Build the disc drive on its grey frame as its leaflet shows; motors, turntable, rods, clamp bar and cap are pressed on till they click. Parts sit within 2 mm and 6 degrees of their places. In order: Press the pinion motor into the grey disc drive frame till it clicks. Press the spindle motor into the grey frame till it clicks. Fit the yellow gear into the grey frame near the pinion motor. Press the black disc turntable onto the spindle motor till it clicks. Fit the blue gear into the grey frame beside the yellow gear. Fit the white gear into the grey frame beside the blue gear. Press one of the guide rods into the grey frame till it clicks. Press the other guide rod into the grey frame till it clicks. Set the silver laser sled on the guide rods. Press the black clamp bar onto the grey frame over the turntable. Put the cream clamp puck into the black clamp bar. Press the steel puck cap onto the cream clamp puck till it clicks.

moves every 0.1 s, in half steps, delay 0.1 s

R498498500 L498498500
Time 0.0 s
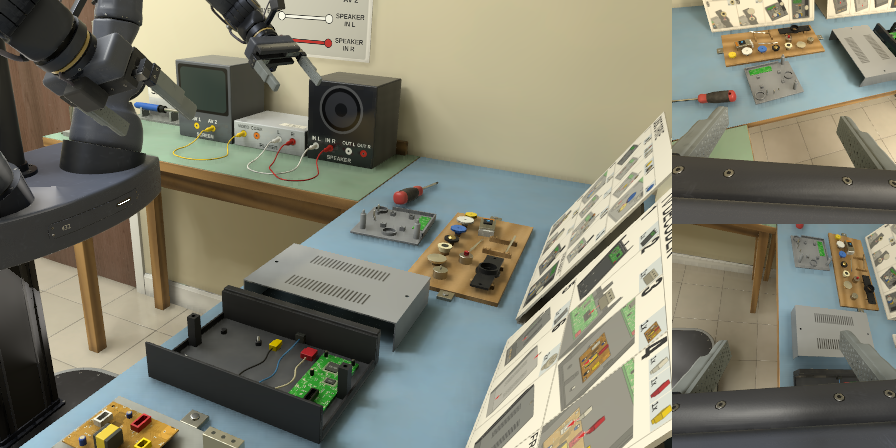C523 R441545440548567556587469461110e348467428 L481551564559557442429501429110e393466572

R498494500 L498494500
R498482500e500482500 L498480500e500482500
R498464500e500464500 L498464500e500464500
R498450500e498456500 L498450500e498454498
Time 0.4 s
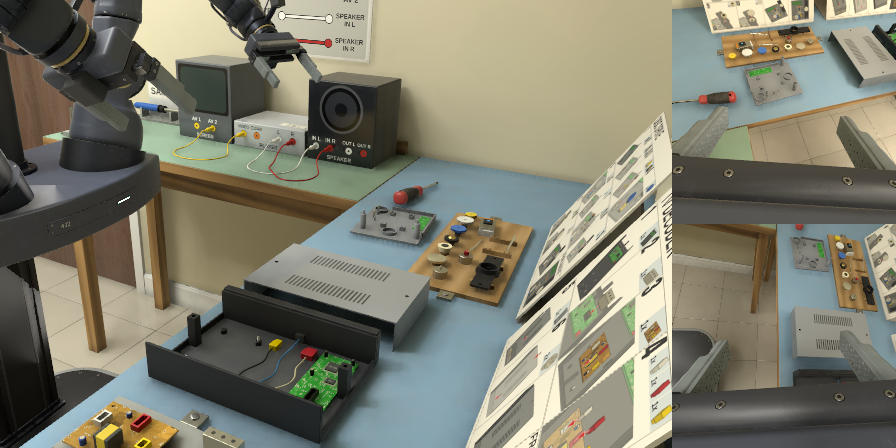C523 R441542440548567556587469461110e347466428 L481548564558557442429501429110e392465572

R498446500e494456501 L498446500e494456497
R498452500e496458501 L498450500e496458499
R498456500e500458500 L498456500e500458500
R498458500e500458500 L498460500e502458502
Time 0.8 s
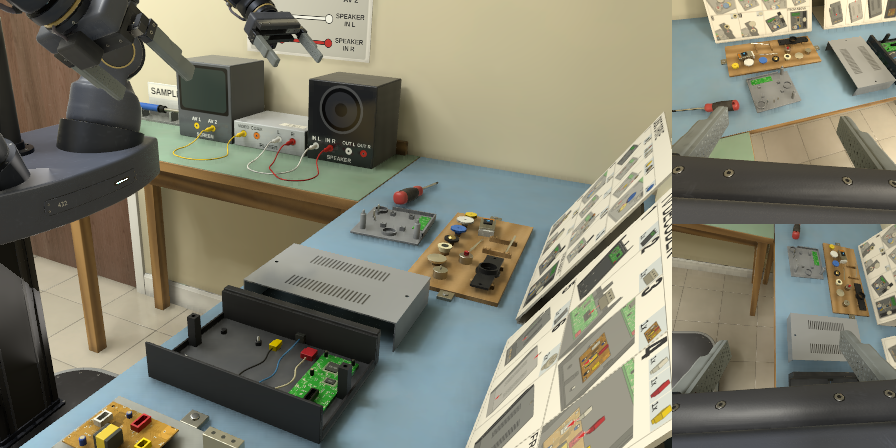C523 R441532440549567556587469461110e347457428 L481538564558557442429501429110e391456572

R498462500e504458499 L498462500e504458501
R498474500e508460499 L498474500e511462505
hold
hold
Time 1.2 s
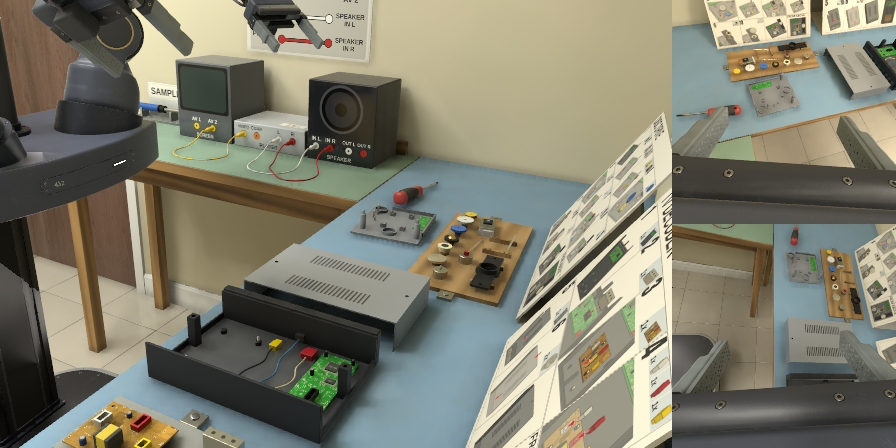C523 R441525440548567556587469461110e347448428 L481531564558557442429501429110e392447572

hold
hold
hold
B502500498
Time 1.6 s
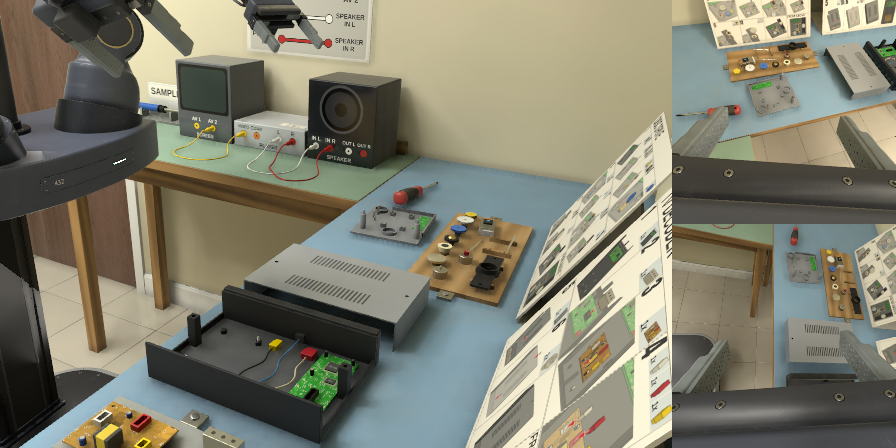C523 R441525440548567556587470461110e348448428 L481532564558557442429501429110e393446573

B510498491
B522496480
B536493468
B546491459
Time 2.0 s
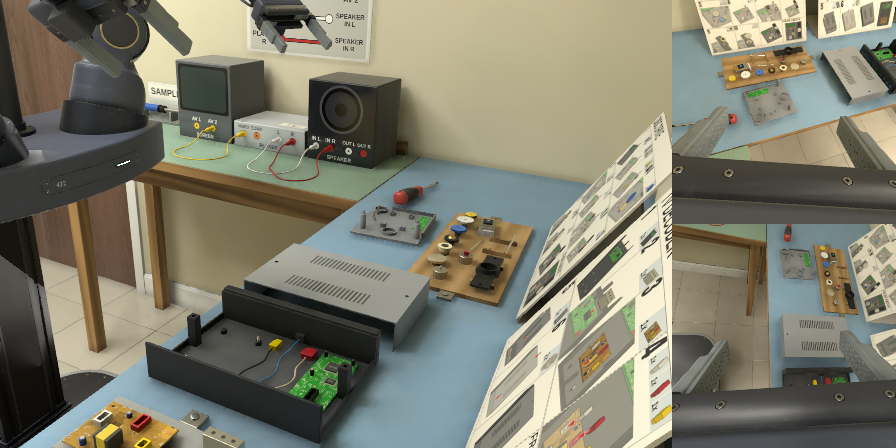C523 R443525434551567554585469458110e349448425 L487531556556557440426501432110e398446569

L503500495 B556488451
B561487445
B563486443
B560487445
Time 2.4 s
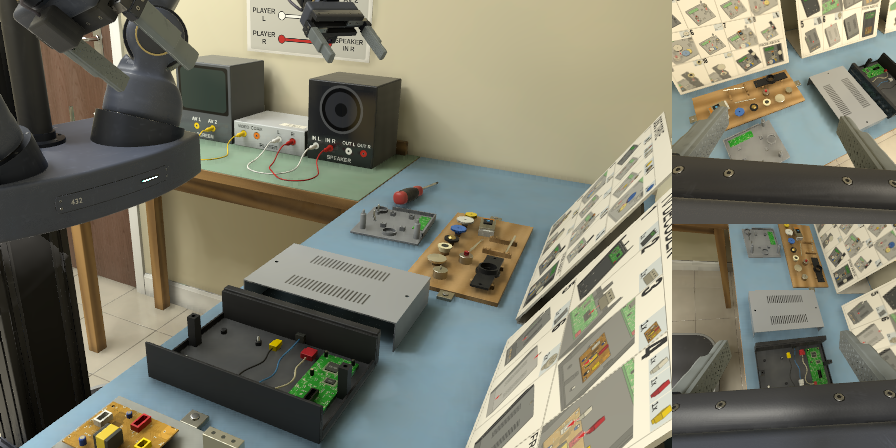C523 R452525407558567546578469446110e356448414 L514532521547557432417501444110e425446549

B557487448
B551489453
B541491463
B530494473
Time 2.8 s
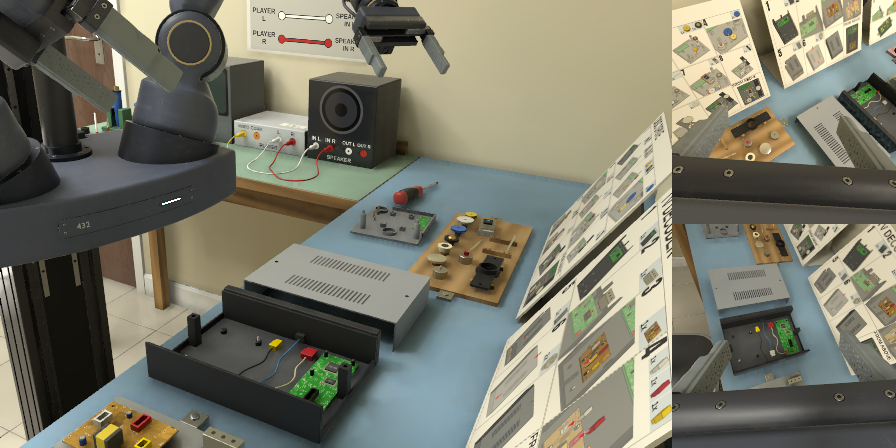C523 R455526378565567537569470434110e363448398 L534532481535557426409501458110e454446519

B516497486
hold
hold
hold
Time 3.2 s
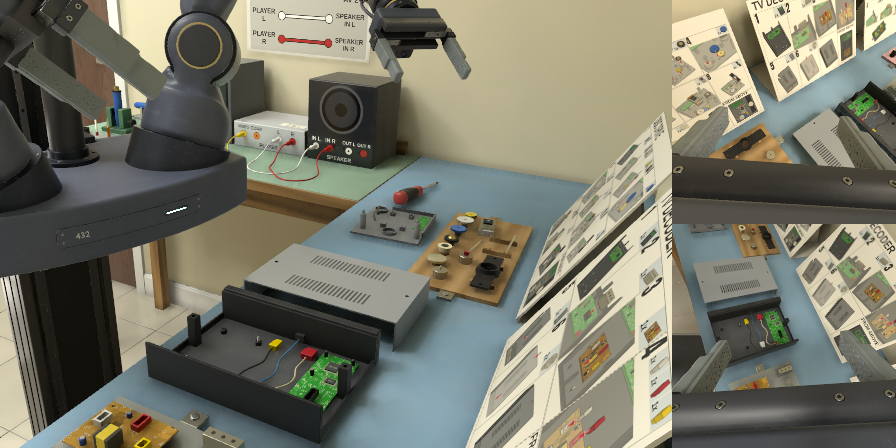C523 R455525374566567535567469433110e363448396 L537531475534557425408501460110e458446514

hold
hold
hold
hold
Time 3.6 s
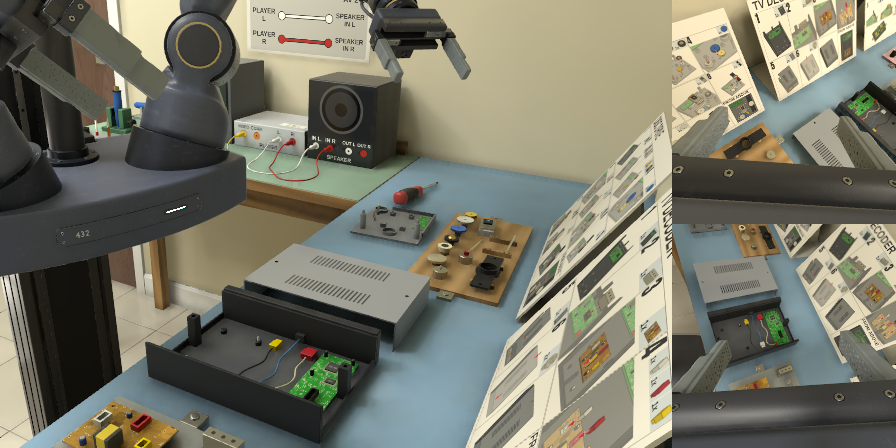C523 R455525373565567535567470433110e364448396 L537532475534557425408501460110e458446515

E502500
E519500
E548500
E581501
E603501
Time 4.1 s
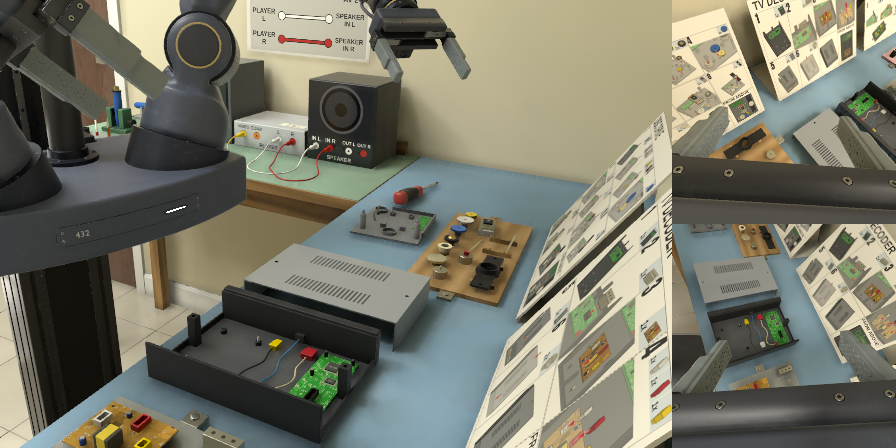C523 R455525374565567535567469433110e364448396 L537531475534557425408501460110e458446515

E605501
E585501
hold
hold
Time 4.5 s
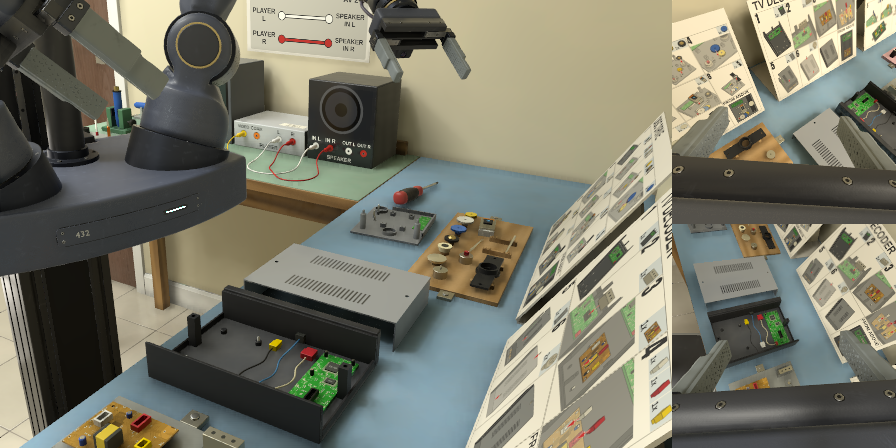C523 R455525374565567535567469433110e364448396 L537531475534557425408501460110e458446515

hold
hold
hold
hold
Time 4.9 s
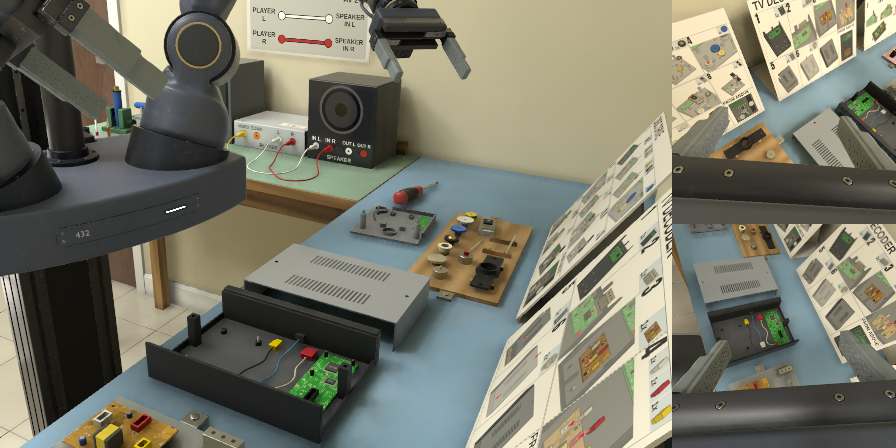C523 R455525374565567535567469433110e364448396 L537531475534557425408501460110e458446515

hold
L501502512504494502500
L504508528512484505500
L509514551519472511500
L511520571527462518500
L512524585530454524500
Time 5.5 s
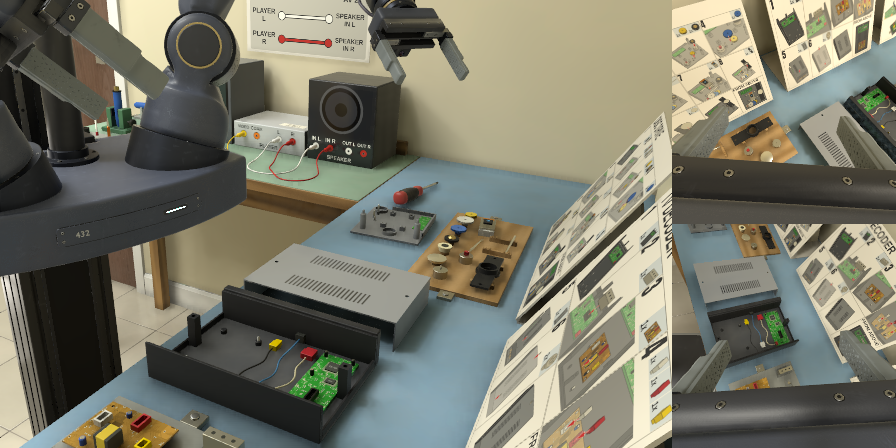C523 R455525374565567535567469433110e364448396 L538533480539564433413501451110e455446514

L512524587530452526500
L510522587526452528500
L509522583522456528500
L506516563517466521500
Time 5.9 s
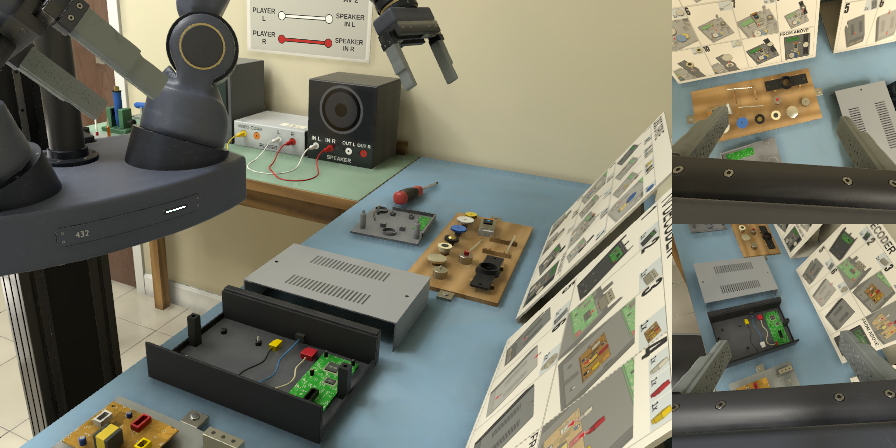C523 R455525374565567535567469433110e364448396 L541538498542583463434500425110e452445513

L501510538511478515500
L499504518505488508500
hold
L498498502
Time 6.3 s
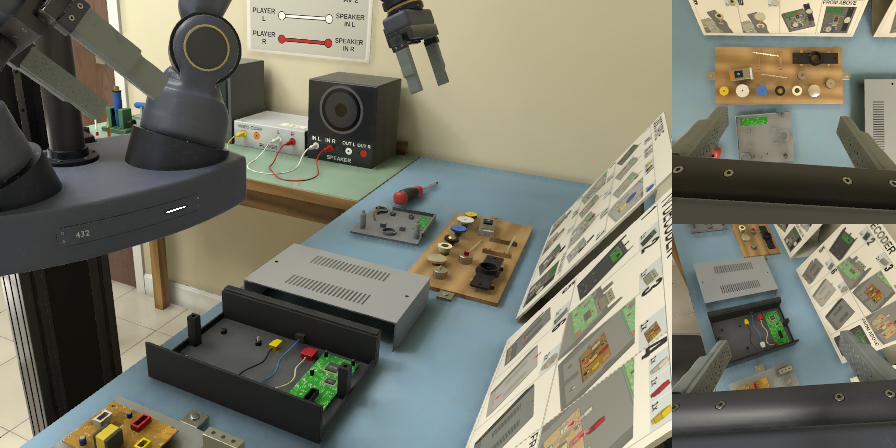C523 R455525374565567535567469433110e364448396 L542541507538590478449500414110e454445512

hold
L498502500500500500460
L502514494500498500460
L507530486498494498460
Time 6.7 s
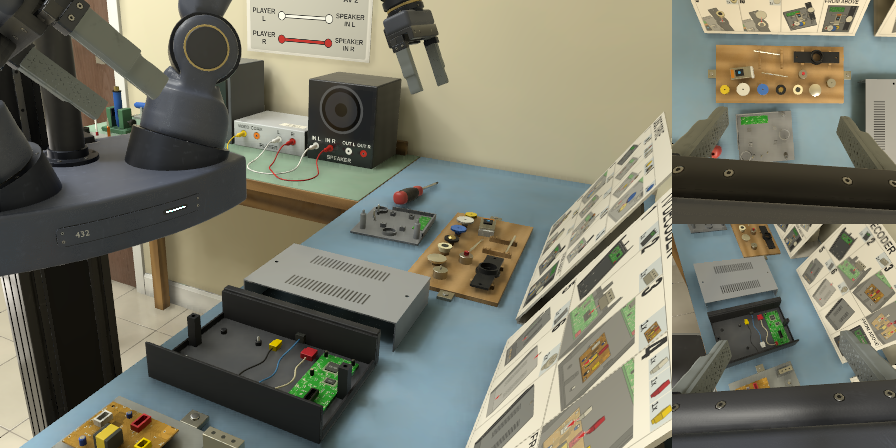C523 R455525374565567535567469433110e364448396 L542541507537590478449500414110e455445512

L516558475498488496500
L522582463498484496460
L529596458498482496460
L531600458498480496468
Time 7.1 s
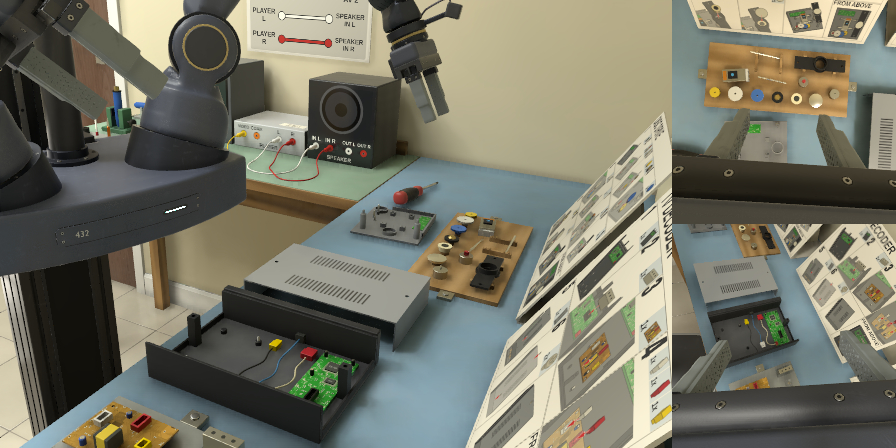C523 R455525374566567535567469433110e364448396 L546556501541589480457500410060e464447515

L529600458496480494500
L527598454496480494500
L527604454498478494500
L531600458500480494500e610566451
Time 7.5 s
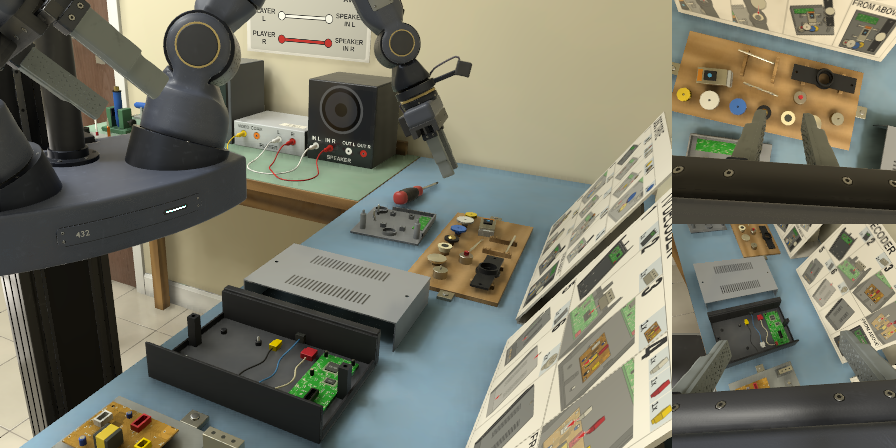C523 R455525374566567535567469433110e363448396 L554580490548587486473499404035e492459510

L529600462500480494500e603578463
L524598466500480494500
L518572473500486496500
L511548481500492498500
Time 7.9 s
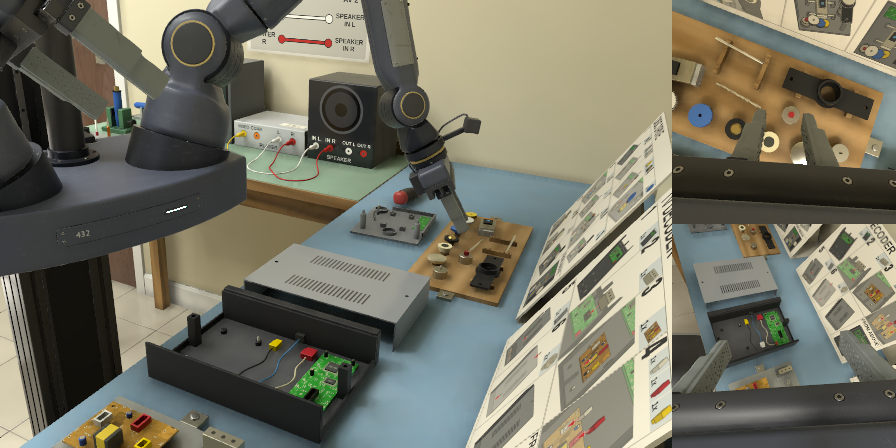C523 R455525374565567535567469433110e363448396 L559599483552585492485500401035e508472504

L505522492498496498500
hold
L498498502
hold
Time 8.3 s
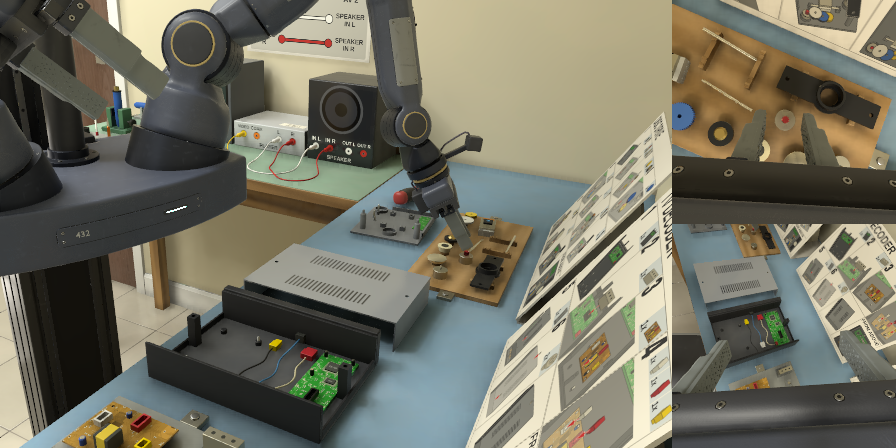C523 R455525374565567535567469433110e363448396 L560603482553585493488500401035e514478502

hold
hold
L498496502
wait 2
L498498500
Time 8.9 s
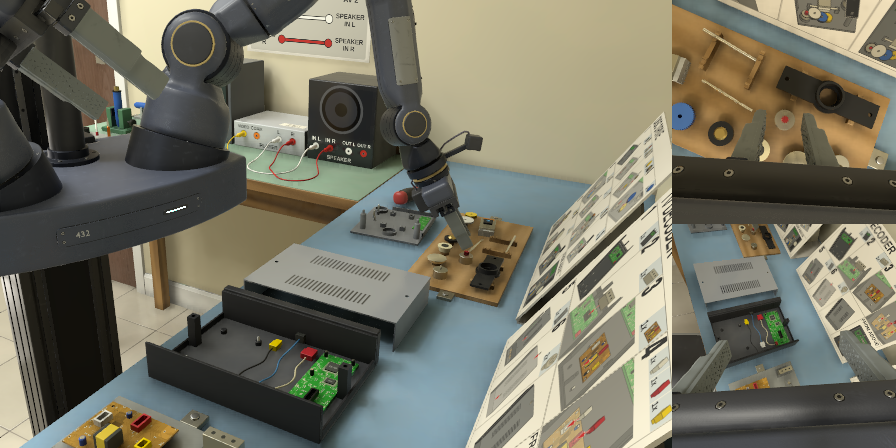C523 R455525374565567535567469433110e363448396 L560603481552585493487500401035e513478502

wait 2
L504512498
L510526495502500500500
L510530497e522532499
L506524498e515526509
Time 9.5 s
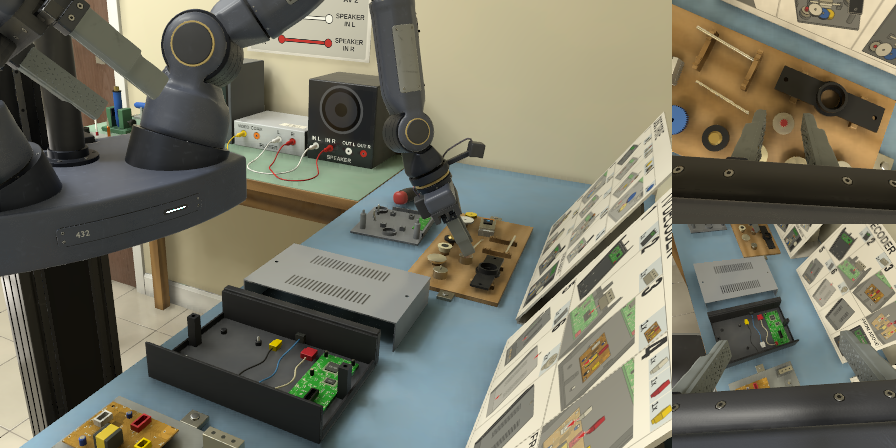C523 R455525374565567535567469433110e363448396 L561607481552585494487500401035e515480501

hold
hold
hold
L498500500500500500465
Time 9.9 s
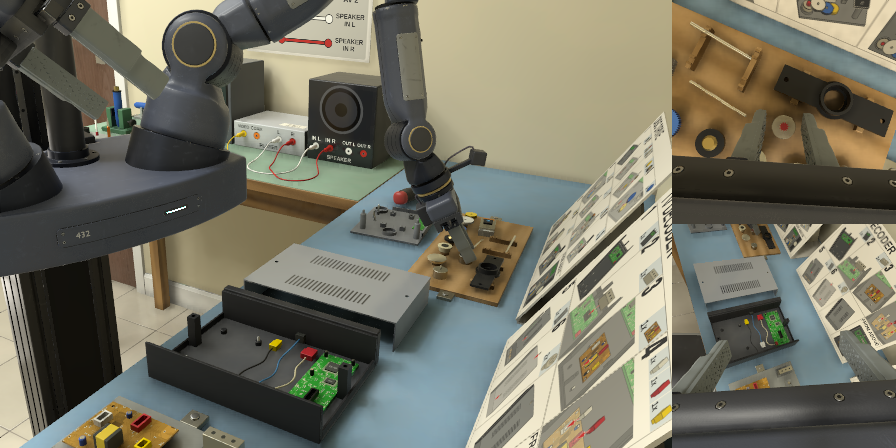C523 R455525374565567535567469433110e363448396 L562609481552585494487500401035e517484502

hold
hold
hold
hold
